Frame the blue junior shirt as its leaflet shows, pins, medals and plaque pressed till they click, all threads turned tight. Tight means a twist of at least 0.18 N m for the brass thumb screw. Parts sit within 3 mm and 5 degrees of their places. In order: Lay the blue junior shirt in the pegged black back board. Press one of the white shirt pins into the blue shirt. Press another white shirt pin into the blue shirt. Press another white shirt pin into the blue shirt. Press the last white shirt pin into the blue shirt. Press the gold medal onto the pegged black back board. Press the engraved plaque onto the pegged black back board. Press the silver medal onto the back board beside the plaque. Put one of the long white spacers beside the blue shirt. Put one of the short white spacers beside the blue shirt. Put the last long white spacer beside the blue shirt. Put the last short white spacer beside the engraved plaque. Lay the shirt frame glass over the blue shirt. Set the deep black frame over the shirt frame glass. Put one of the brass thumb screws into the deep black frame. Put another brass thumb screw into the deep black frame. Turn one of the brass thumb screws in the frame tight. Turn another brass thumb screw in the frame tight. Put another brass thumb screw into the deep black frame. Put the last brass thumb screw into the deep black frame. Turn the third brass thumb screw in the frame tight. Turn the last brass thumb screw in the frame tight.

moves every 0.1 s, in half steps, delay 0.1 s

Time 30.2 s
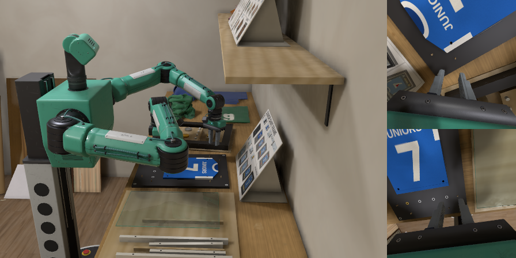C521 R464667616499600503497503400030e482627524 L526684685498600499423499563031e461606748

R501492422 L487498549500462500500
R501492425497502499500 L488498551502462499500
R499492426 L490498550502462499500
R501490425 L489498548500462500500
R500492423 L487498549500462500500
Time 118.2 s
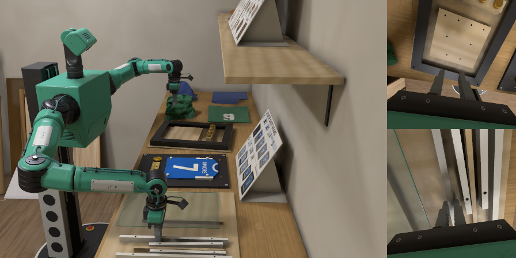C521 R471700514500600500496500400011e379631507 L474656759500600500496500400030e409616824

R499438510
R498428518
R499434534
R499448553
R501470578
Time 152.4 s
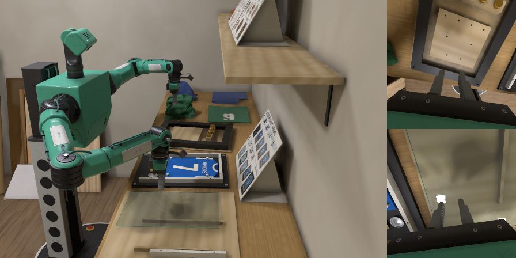C521 R470685572500600500497500400030e398633512 L474656759500600500496500400030e409616824

R515500396e459482482
R514500395
R516498394
R516498394500502500500
R515498396
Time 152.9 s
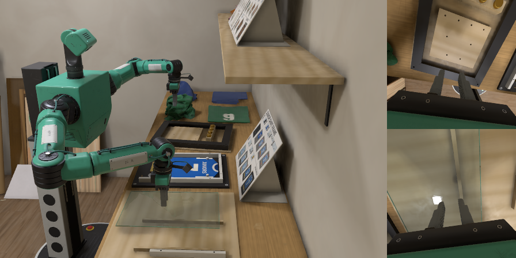C521 R475685546500600501497501400030e389630509 L474656759500600500496500400030e409617824

R515500396
R515500396
R515498396
R515498396e508494502
R515500404497502499500e517494503
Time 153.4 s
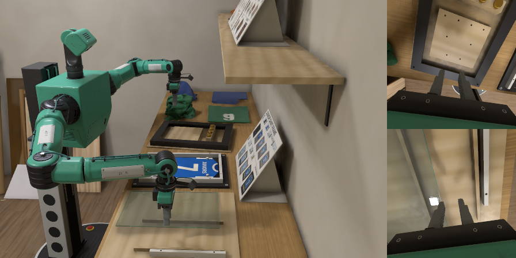C521 R480686515500600501496501400030e386629508 L474656759500600500496500400030e409616824

R515502414e518496505
R511510430
R506516448
R503518469
R503512483
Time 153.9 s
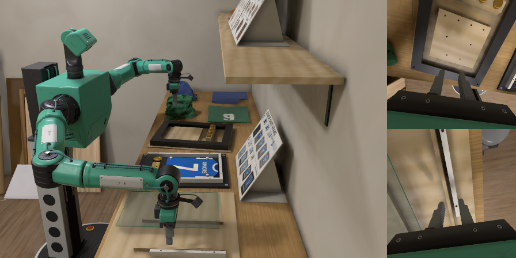C521 R482689498500600500495500400030e389629509 L474656759500600500496500400030e409617824

R500506493
hold
hold
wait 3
R499498503
hold
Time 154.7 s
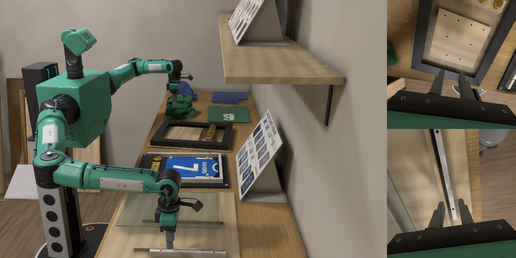C521 R483690497500600500495500400030e390630509 L474656759500600500496500400030e409617824

R499498503
hold
hold
R513504501
R528512498
R538518499
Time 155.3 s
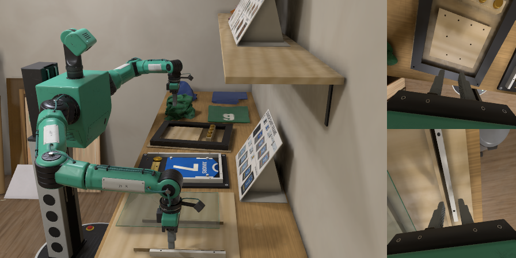C521 R485691497500600500495500400030e391630510 L474656759500600500496500400030e409617824

R539520498
R531522499
R521520498
R512516499
R507512500
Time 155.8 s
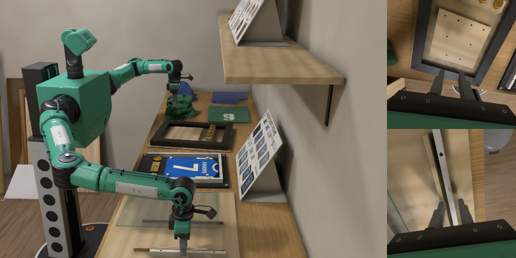C521 R494698497500600500495500400030e402634515 L474656759500600500496500400030e409617824

R502508499
hold
hold
R498498501499500498470
hold
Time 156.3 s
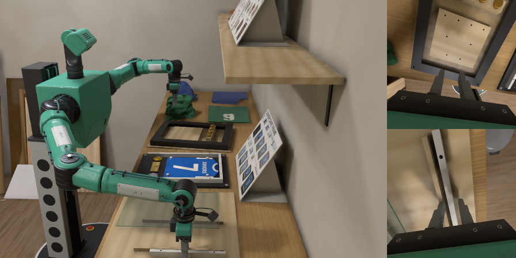C521 R494699496500600500495500400026e403634515 L474656759500600500496500400030e409617824

R498498501500500500500
hold
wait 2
R498480501
R497460502
R496440508
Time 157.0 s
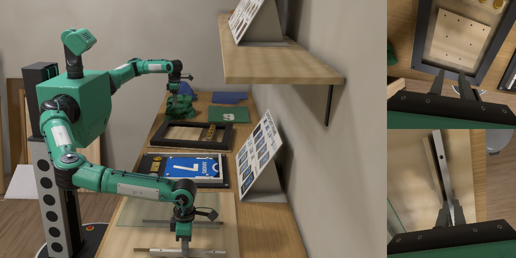C521 R495696497500600500496500400011e402633515 L474656759500600500496500400030e409617824

R492432517
R488436532500494500500e487476492
R482450548500488500500e483478489
R475472567500482500500
R470490585503476501500
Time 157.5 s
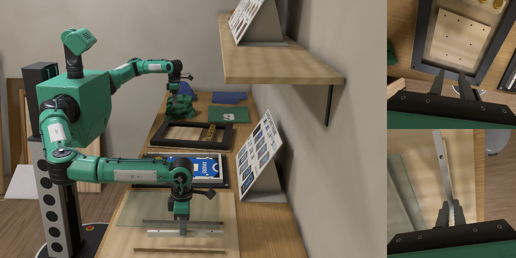C521 R492682503500600499500499400011e398628512 L474656759500600500496500400030e409616824

R465498595503470501500
R464500601501468502500
R464500601500468500500
R465500602500468500500e491498497
R465500602501468502500
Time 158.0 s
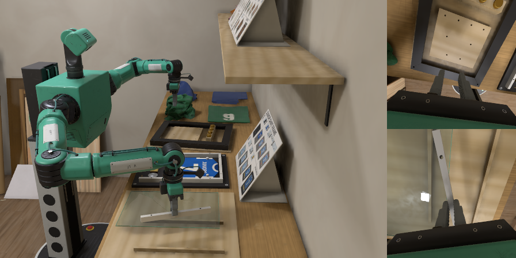C521 R484681528501600499526499404011e391628510 L474656759500600500496500400030e409616824

R465498602501468502500
R465500602503466501500
R464500601503466501500
R464500601501468502500
R464498601500468500500e528500510
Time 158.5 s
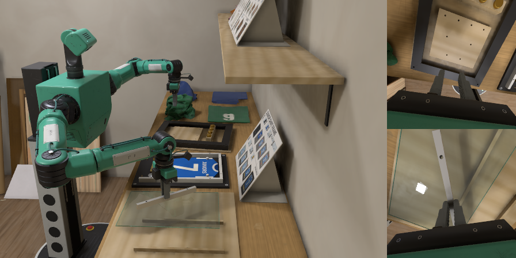C521 R474681556500600500554499416011e392629510 L474656759500600500496500400030e409616824

R464498601500468500500
R464498601502468499500
R465500600503468501500
R465500600501468502500
R464500601500468500500
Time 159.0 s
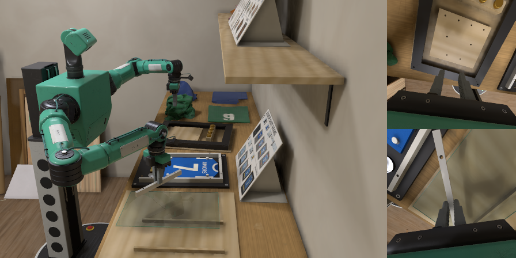C521 R464681586501600500579499439011e405631515 L474656759500600500496500400030e409616824

R464500601500468500500
R465498600500468500500e569506543
R465498600500468500500
R464498598501470502500
R464498598501470502500
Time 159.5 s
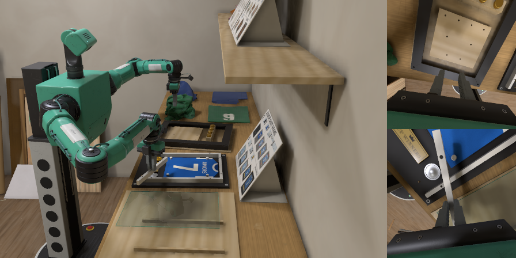C521 R454681613501600499594499465011e423634528 L474657759500600500496500400030e409617824

R462498599502468499500
R464500598502468499500
R469508590500472500500
R471516579500478500500
R476524559502486499500
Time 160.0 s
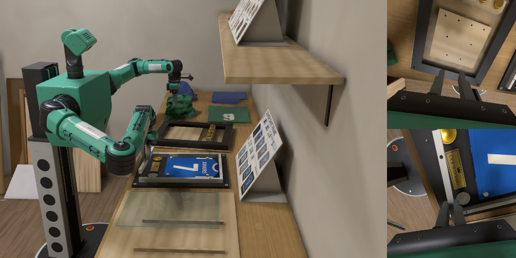C521 R446682637501600499599499490011e439637545 L474657759500600500496500400030e409617824

R482532538503492501500e517518537
R490528521
R495518511
R498508504
R497502499
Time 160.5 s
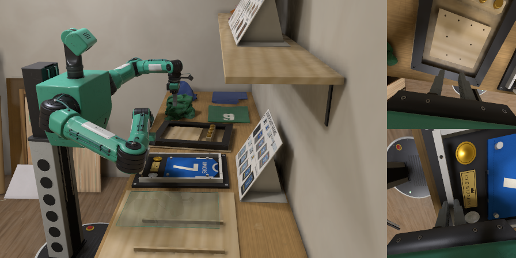C521 R443689648501600500600499497011e444642555 L474656759500600500496500400030e409616824

hold
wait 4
R498498497
hold
hold
hold
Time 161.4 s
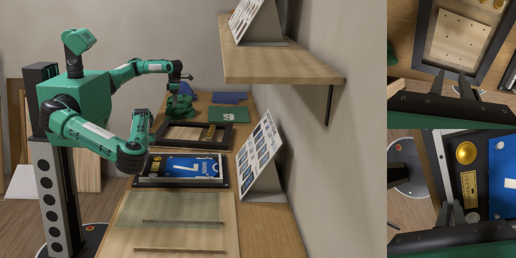C521 R443689648501600500600499497011e444642554 L474657759500600500496500400030e409616824

R496502498497500499500
R495506496494498499500
R497510495494498499500
R498510497497500499500
R497506499
R497502502
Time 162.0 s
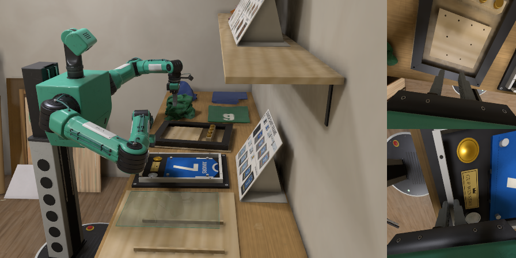C521 R442692647501600497600499498011e444642556 L474657759500600500496500400030e409616824

R498500504
R498498504
R498500501
R499502498503500501500
R499504498506500501500
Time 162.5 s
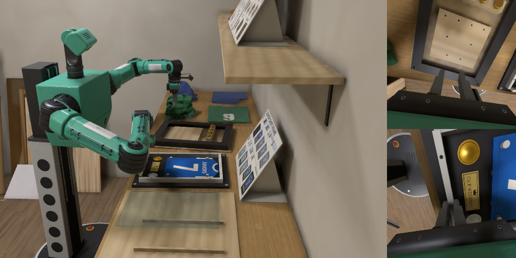C521 R442692648501600497600499498011e445643557 L474657759500600500496500400030e409616824

R497504499
R496506498503500498500
R498508497502500499500
R498510497
R499514498
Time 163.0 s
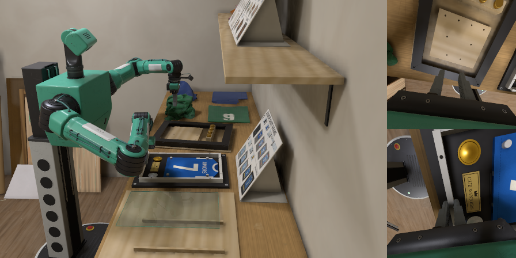C521 R442694648501600500600499498011e443644555 L474657759500600500496500400030e409616824

R499518498
R497516499
R497508499
hold
hold
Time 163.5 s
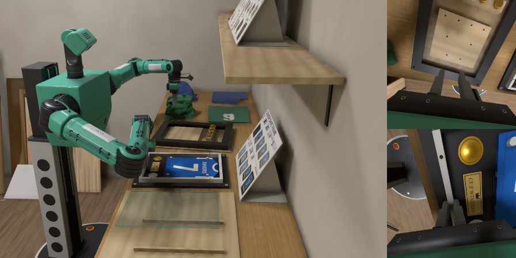C521 R442697648501600500600499498011e443646555 L474656759500600500496500400030e409616824

R499502498
R499500498500500500513
hold
hold
hold
R497494499 L497498495500502500540
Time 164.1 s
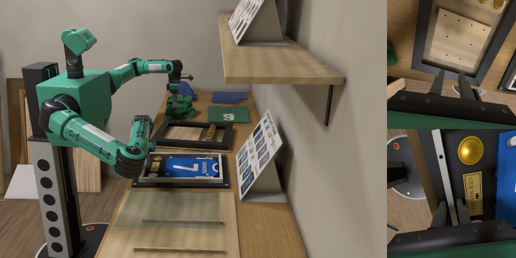C521 R442697648501600500600499498024e442646555 L474657759500600500496500400030e409616824

R497482499 L498500479500506500540
R498468497 L500504460500510500540
R501454487 L500510435502518499540e552474480
R506448477500500500540 L500514413502524499525e569466474
R509456463500500500540 L501514401500528500500e583462462
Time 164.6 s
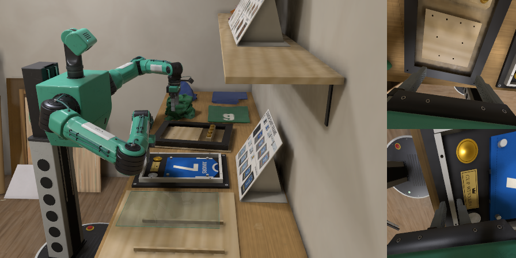C521 R443688646501600500600499498025e443641552 L475659746500600500483500401110e419611820

R512470449500500500540 L502516394498530501500
R516484434500500500540 L502518391500530500500
R519494420500500500540 L500518392500530500500
R521498412500500500524 L500518392499532498500e591474430
R524498410 L502516391497532499500e588476423
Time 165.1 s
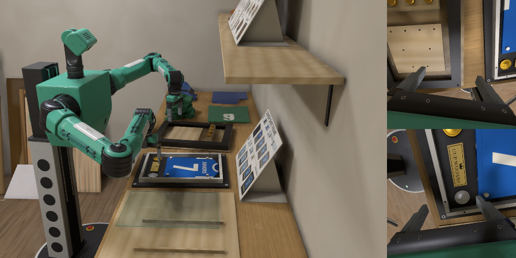C521 R448684629501600500600499498110e434637540 L476664720500600501459500409110e440605808

R524498410500502500500 L500516392498530501500e587482414
R524498410 L502518394500530500500e582488407
R524498410 L503518392499530498500
R524498410 L503518392499530498500
R524496410 L502518394499530498500
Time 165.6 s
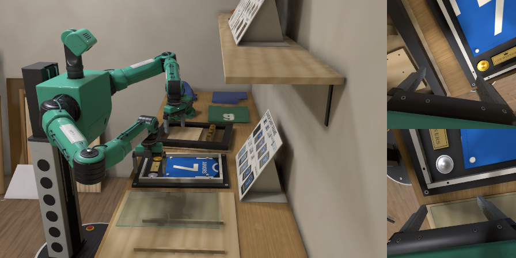C521 R456684602500600500600500497110e412633520 L477670687500600501432500427110e466600778

R524498410 L502518394497530499500e553502395
R524498412 L502518394498532501500
R524496412e450486475 L503516395500532500500
R525496411e455484479 L503518395499530498500
R525496411e460488483 L503518395499530498500
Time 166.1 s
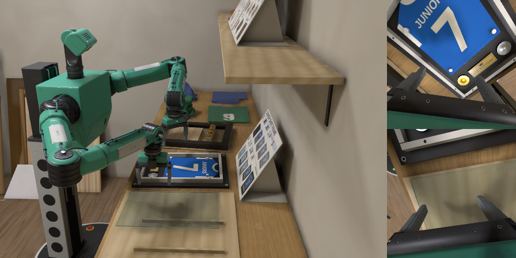C521 R462684580500600500600500497110e399630513 L478674661500600501415500447110e477601755

R525496411e464490485 L503518395499530498500
R525496411 L503518395497530499500
R524498412 L505518396497530499500
R524498412 L505518396499530498500e500522392
R525496414499502498500 L504518397499532498500e493518392
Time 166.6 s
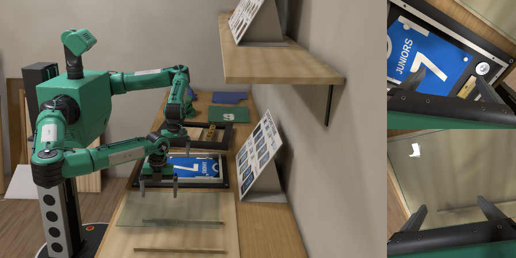C521 R469684555500600500600500497110e389627509 L480680631500600501404500474110e482607726

R523496415 L504518397499530498500
R521496424 L504516404499528498500
R519496435 L504514411497526499500
R515498447 L505514427497520499500
R511498459 L504514445499512498500e479514439
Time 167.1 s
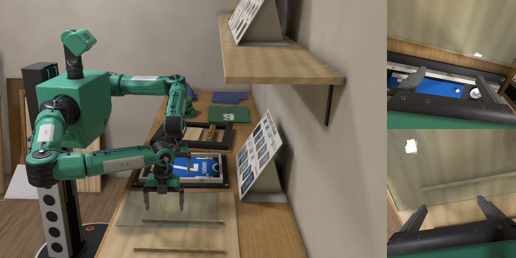C521 R476683534501600500600499496110e385627508 L480685604499600500400499500110e478613698

R507496474 L503510465
R504496485 L501506480
R501496494 L500502493
hold
hold
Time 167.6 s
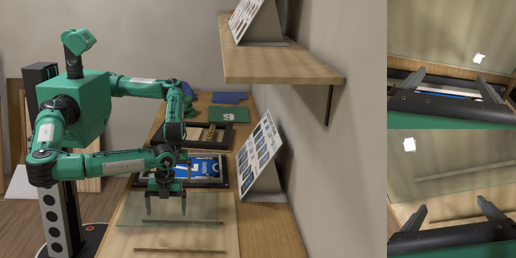C521 R477683528501600500600499496110e385626508 L481687597500600501400500503110e474616688

hold
hold
R498498501
R499498503 L498498504
L499498506
R499496506
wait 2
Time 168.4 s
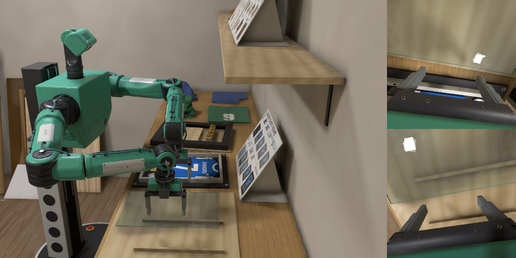C521 R477683528501600500600499496110e385626508 L481687597500600500400500503110e475616689

hold
R498514494 L498516508
R498532487 L496534515
R497542485 L495544518
R498544487 L497546517
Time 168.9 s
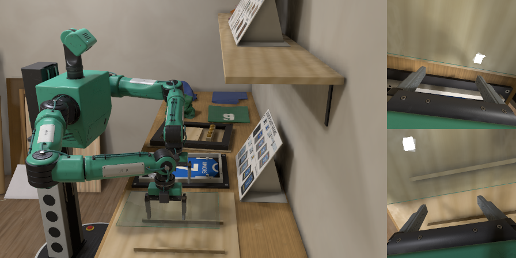C521 R478689526501600500600499496110e385628508 L481694599500600500400500503110e475619690

R499538491500500500500 L496540512499502498500
R499530498 L497532507
R498524504 L499524503
R497518507500500500500 L499520498e495512489
R499510510502500499500e508500502 L497510492498500501500e493506490
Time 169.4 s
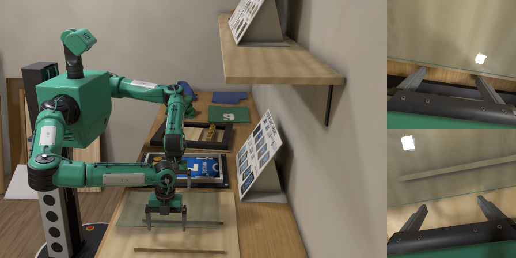C521 R477698525500600500600500496110e385630508 L481702600501600500400501504110e476624691

R500502514503500501500 L497506488497500499500
R502500513503500501500 L497506485496500501500
R501502512503500501500 L498506487
R501500512
L497506488
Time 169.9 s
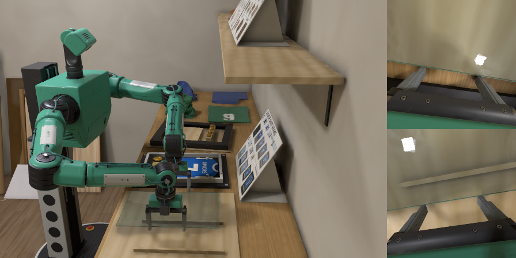C521 R478698527500600501600500496110e386630508 L481702599501600499400501504110e475624690

hold
hold
R499486513 L498486489
R500468514 L498464489
R500448519 L497434495
R499438527e506494501 L496416505e505456516
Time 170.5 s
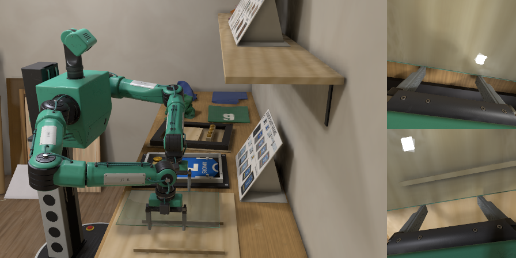C521 R478696526500600501600500496110e386630508 L481700598500600500400500504110e475623690

R500444540e511488502 L497420517e508454526
R504458553 L500438529
R506474575 L501464549
R510488594 L504482572
R511494610 L504492586e520492588
